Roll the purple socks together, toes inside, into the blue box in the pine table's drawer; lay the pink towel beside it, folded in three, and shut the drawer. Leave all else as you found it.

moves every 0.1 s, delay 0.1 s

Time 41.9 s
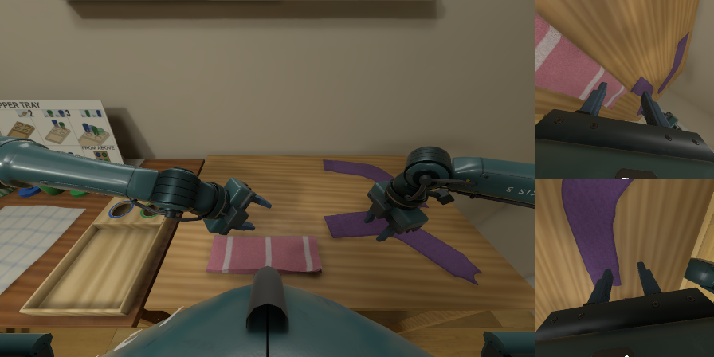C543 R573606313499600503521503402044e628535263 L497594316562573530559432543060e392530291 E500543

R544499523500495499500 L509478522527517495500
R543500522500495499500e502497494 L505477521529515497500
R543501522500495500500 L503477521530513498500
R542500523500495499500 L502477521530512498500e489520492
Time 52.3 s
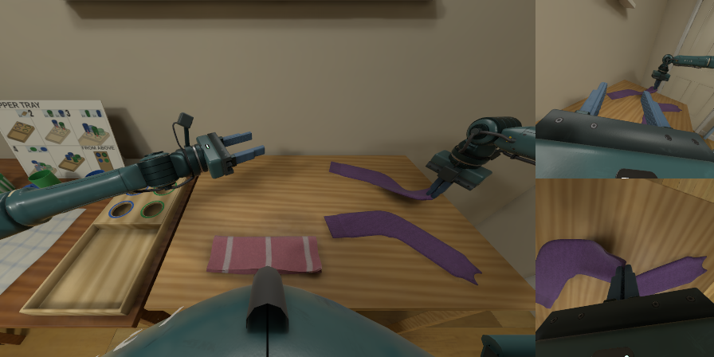C543 R626602338500600500547500412003e628535264 L494560344588500547547500412060e382557278 E500543

R471468464499489500500
R472474465499490500500
R477481471499492500500
R483487478499494501500
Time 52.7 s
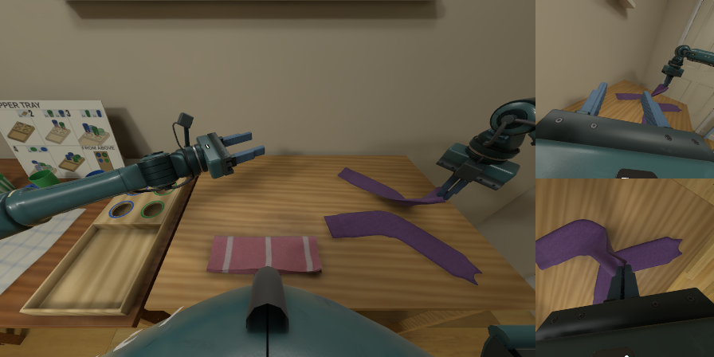C543 R615588325500600501560500420003e632535252 L494560344588500547547500412060e382557278 E500543

R489493487
hold
hold
R500500500
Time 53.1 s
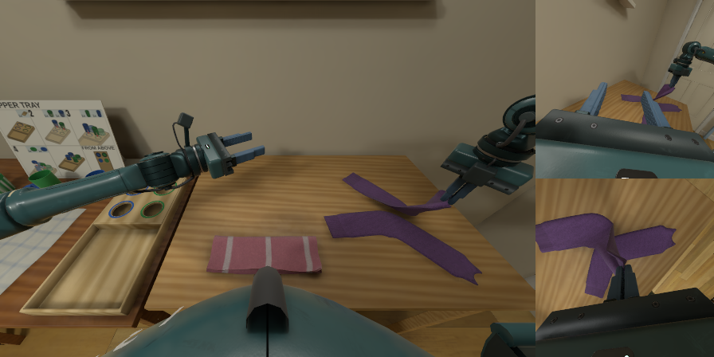C543 R610584318500600500564500423003e633535248 L494560344588500547547500412060e382557278 E500543

hold
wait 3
R502505497
R505511494
R509519488
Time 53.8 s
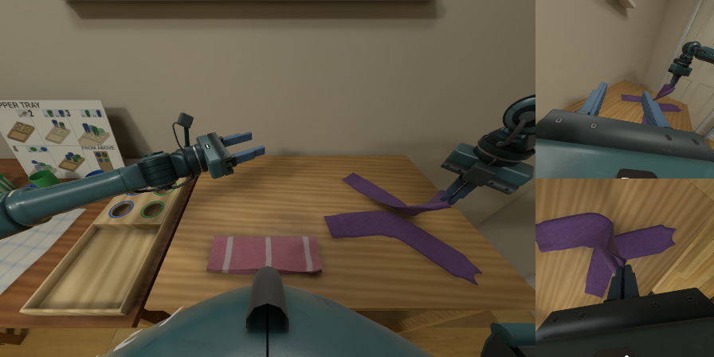C543 R611586318500600500564500423003e633536246 L494560344588500548548500412060e382557278 E500543

R513526484
R516532480
R518535478
R519535477501500500500
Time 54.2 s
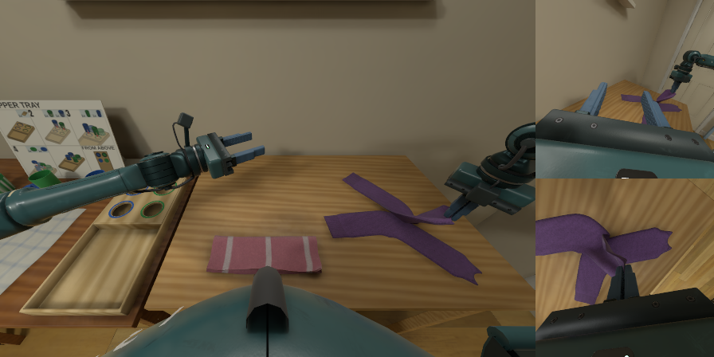C543 R615595312500600500564500423003e634539240 L494560344588500547547500412060e382557278 E500543

R518531478502500501500
R517526478502500502500e498510472
R517523479502500502500e498510472
R517520481503500502500e497509475
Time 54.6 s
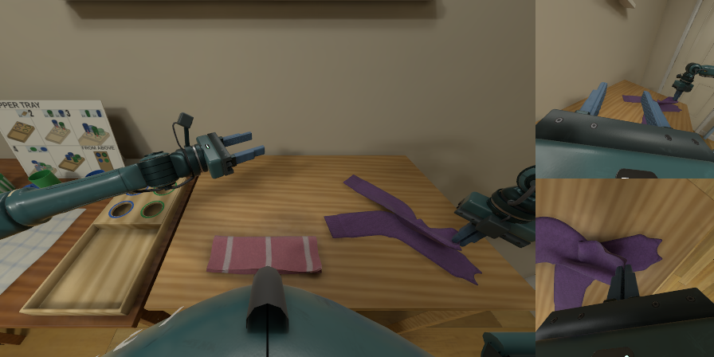C543 R623608302498600502564502423003e634542228 L494559344588500547547500412060e382557278 E500543

R517520481503500502500e496508475
R516518482503500502500
R513515485502500502500
R509512488501500501500
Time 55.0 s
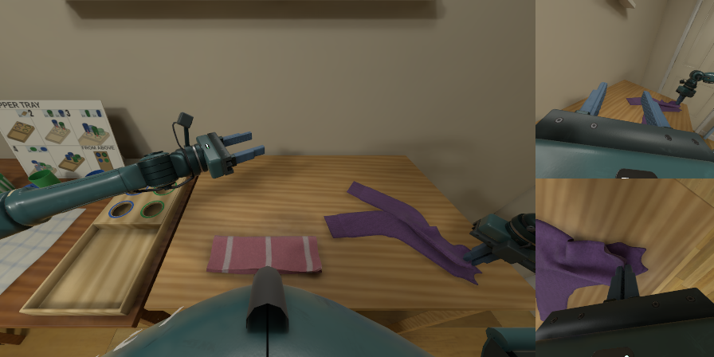C543 R630617294495600506564508424003e632546217 L494559344588500548548500412060e382557278 E500543

R506508492501500501510
hold
R501501499
hold
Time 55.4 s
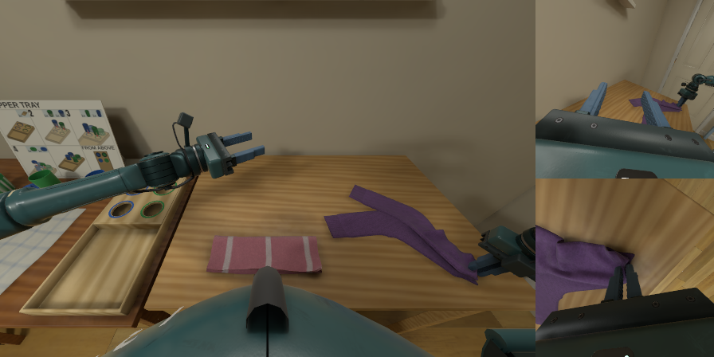C543 R632620291493599508564510424012e632547214 L494560344588500548548500412060e382557278 E500543

R500500500500500500516
R500500501
hold
hold
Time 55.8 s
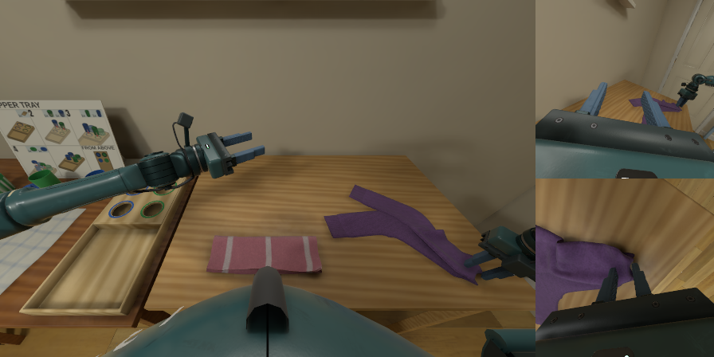C543 R632620291493599508564510424029e632547215 L494560344588500548548500412060e382557278 E500543

R500500500500500500516
hold
R499500500
hold
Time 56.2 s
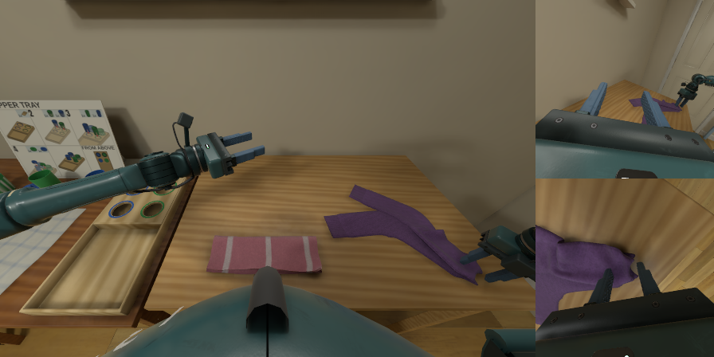C543 R632620291493599508564510424045e632547215 L494560344588500547547500412060e382557278 E500543

R500500500500500500505
hold
R500500500
hold
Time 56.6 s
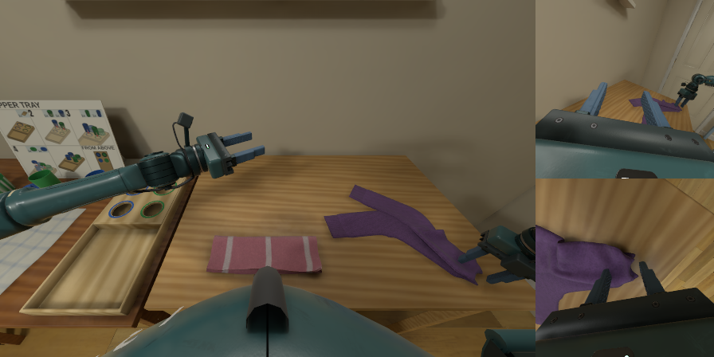C543 R632620291493599508564510424050e632547215 L494560344588500548548500412060e382557278 E500543

hold
R500503500
R500507500
R500509500
R500509500
R500506500
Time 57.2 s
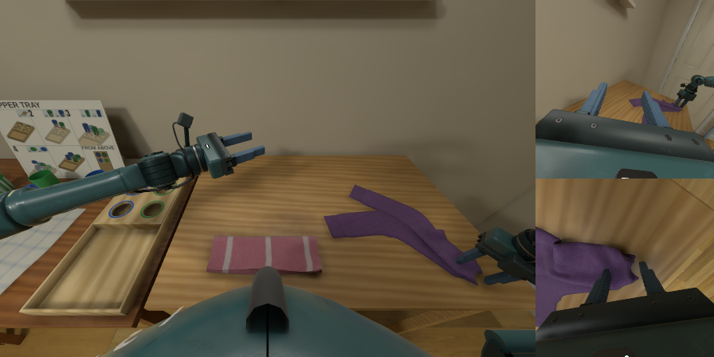C543 R632623291493599508564510424050e632546216 L494560344588500548548500412060e382557278 E500543

hold
hold
R500503500500500500482
hold
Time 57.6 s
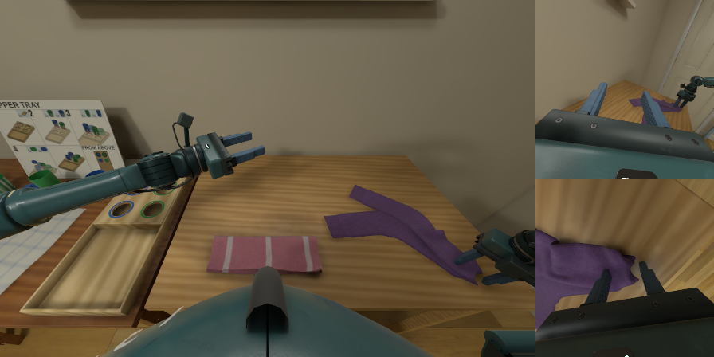C543 R632623291494600507564510424050e633546216 L494560344588500548548500412060e382557278 E500543

hold
hold
hold
hold
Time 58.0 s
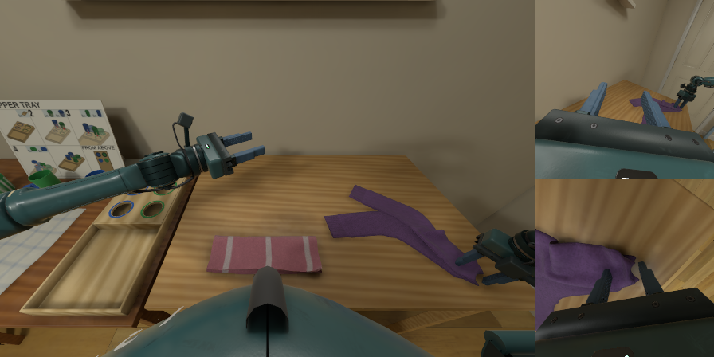C543 R632623291494600507564509423042e633546216 L494560344588500548548500412060e382557278 E500543

hold
hold
R500502500501500501490
R500502501500500501490
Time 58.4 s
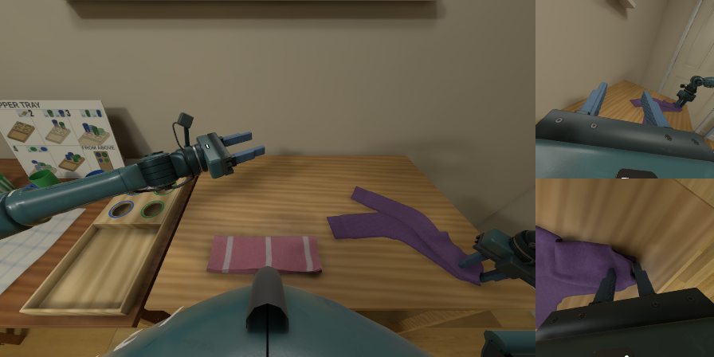C543 R632623291494600508564510424028e632546216 L494559344588500547547500412060e382557278 E500543

R500502499500500500490
R500502499500500499490
R501503498499500500495
R501503499499500500500
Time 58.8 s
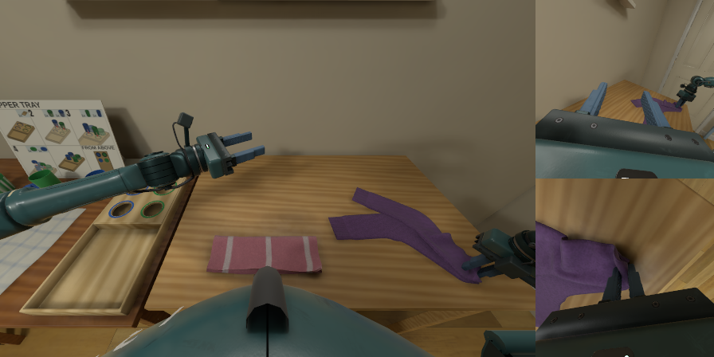C543 R632623292493599508564511424010e633546216 L494559344588500548547500412060e382557278 E500543

hold
R501503498499500500495
R501503498499500500495
hold
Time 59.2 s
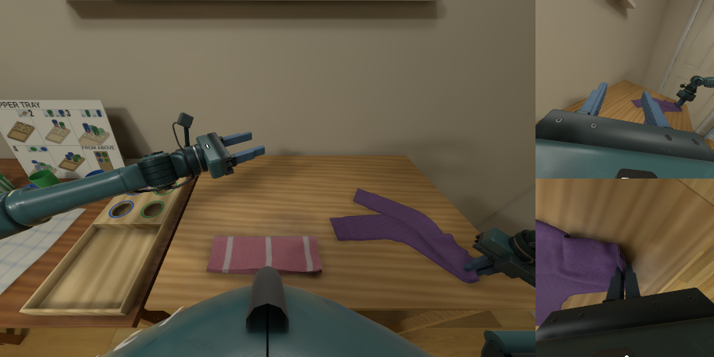C543 R632623292493599508564511424004e633546216 L494559344588500548548500412060e382557278 E500543

hold
hold
R501503498499500500490
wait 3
R500499499
R500494500
R497485502
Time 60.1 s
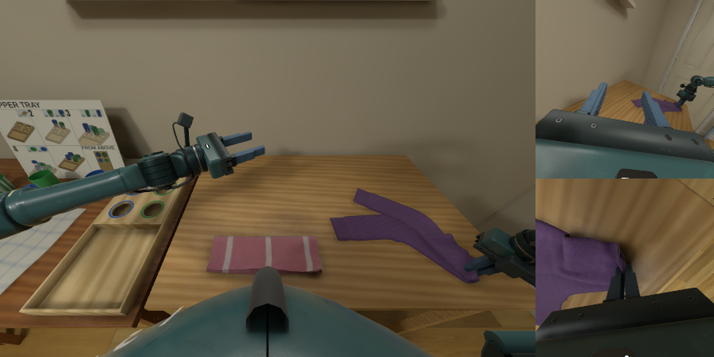C543 R632622292493599508564510424004e632546216 L494560344588500548548500412060e382557278 E500543

R492476505500501499500e499504497
R484469509
R477465513500501500500
R469463516499501500500
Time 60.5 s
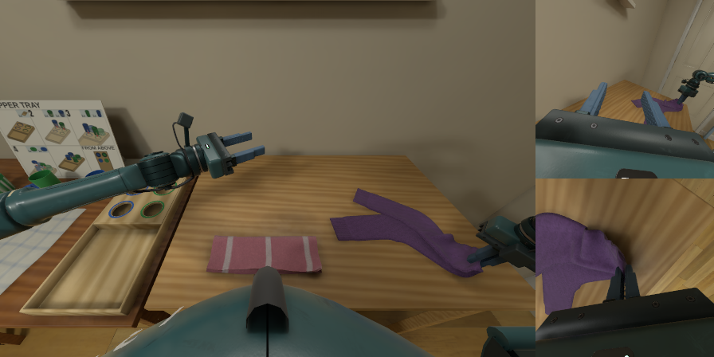C543 R627612294494600508563510423004e632547216 L494559344588500548548500412060e382557278 E500543

R464462518499502500500
R463462519499502500500
R462463519499502500500
R460464520499502499500
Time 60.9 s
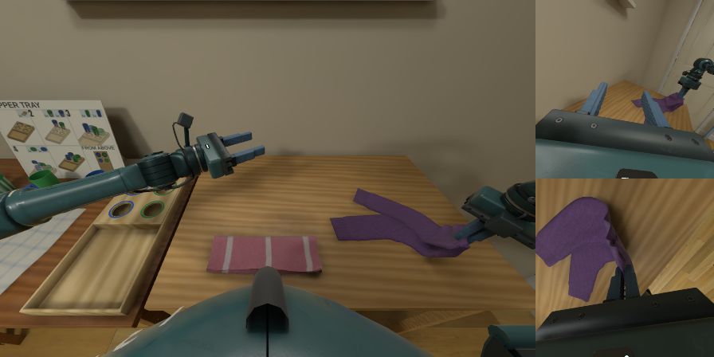C543 R611594303495600507561508421004e634543228 L494560344588500548548500412060e382557278 E500543

R460466520499502499500
R459469521499502500500
R457470522499502500500
R456471522499502500500e491476545
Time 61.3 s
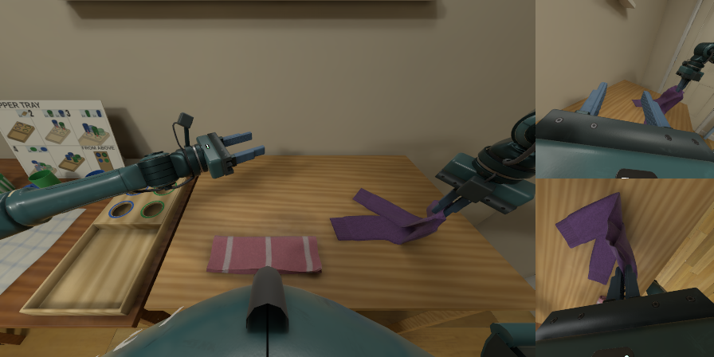C543 R593581312496600505559506419004e633536245 L494560344588500548548500412060e382558278 E500543

R457472521499502500500
R456472522499503500500 L500500499
R455473523499503499500
R454475524499502499500
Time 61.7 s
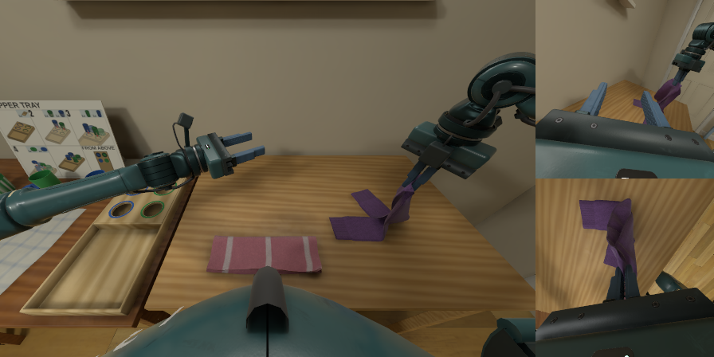C543 R578571320497600504556505417004e629528259 L494560344588500548548500412060e382558278 E500543

R453477523499502500500e470475542
R453480523499503500500e467475538
R453480524500503500500
R453481524500502499500
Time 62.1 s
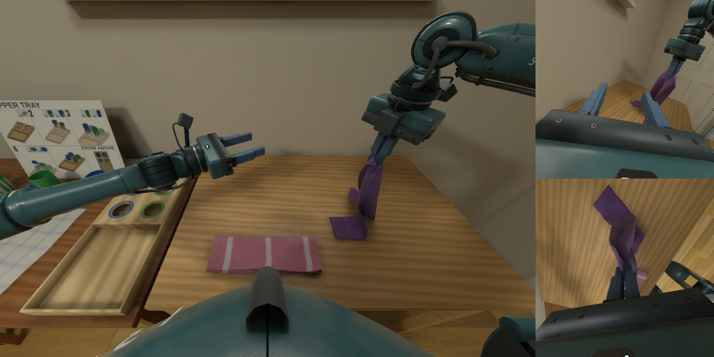C543 R558561330498600502553503415004e617517278 L494560344588500548548500412060e382558278 E500543

R452482524499502499500
R452485524499503500500
R451489525
R450493525500502500500
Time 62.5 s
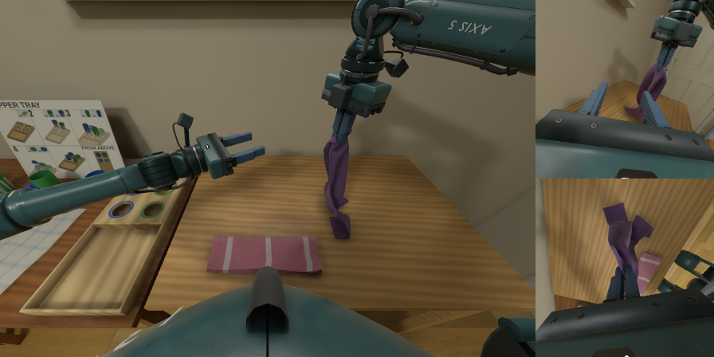C543 R539554340499600501550501413004e599511292 L494560344588500548548500412060e382558278 E500543

R450496525
R454499523500501500500e450496517
R459500521500501500500
R470500516
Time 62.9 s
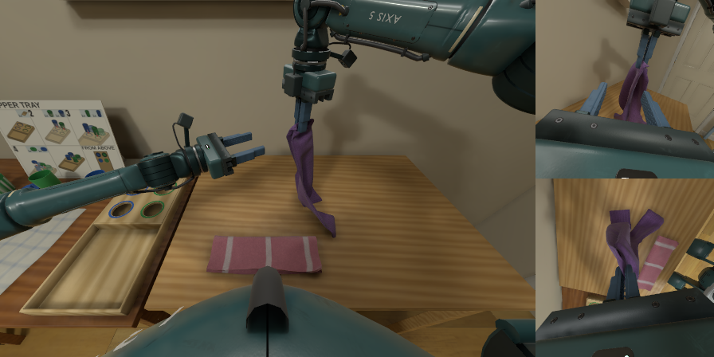C543 R519552350500600500548500413004e577509301 L494560344588500548548500412060e382558278 E500543

R481500511501501500500
R491500506
hold
hold
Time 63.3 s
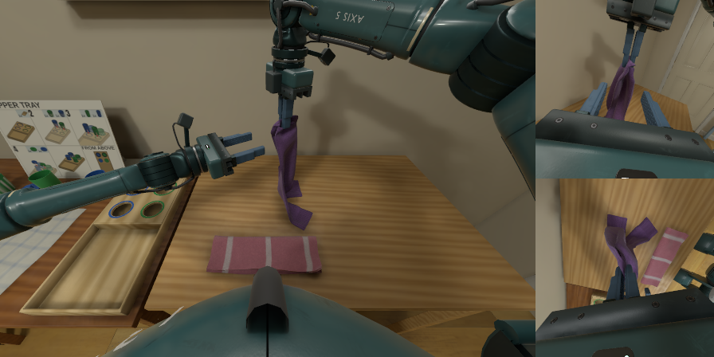C543 R511552354500600500548500412004e566509304 L494560344588500548548500412060e382558278 E500543

hold
hold
hold
hold
